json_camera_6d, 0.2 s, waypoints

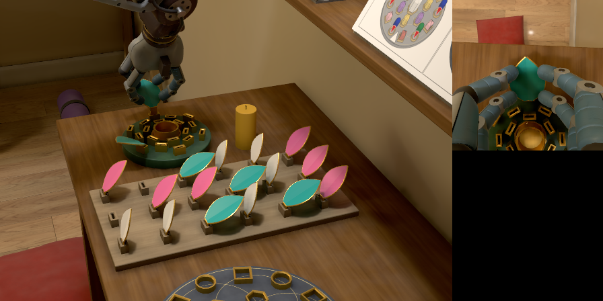R -144 -117 1336, -20 53 82, 92 -19 35, 22, tips 19 -18 146, 18 20 146, -18 21 146, -18 -22 147. Base. Camera 678, 0 -85 -52
{"arm": {"position": [-0.144, -0.117, 1.336], "rotation": [-0.342, -0.825, 0.450, 0.918, -0.190, 0.349], "gripper": 0.022, "thumb": [0.019, -0.018, 0.146], "index": [0.018, 0.020, 0.146], "middle": [-0.018, 0.021, 0.146], "ring": [-0.018, -0.022, 0.147]}, "base": [0.000, 0.000, 0.000]}

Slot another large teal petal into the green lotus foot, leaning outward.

{"arm": {"position": [-0.144, -0.108, 1.340], "rotation": [-0.342, -0.824, 0.451, 0.917, -0.188, 0.350], "gripper": 0.007, "thumb": [0.018, -0.015, 0.145], "index": [0.018, 0.014, 0.144], "middle": [-0.018, 0.015, 0.145], "ring": [-0.018, -0.014, 0.145]}, "base": [0.000, 0.000, 0.000]}
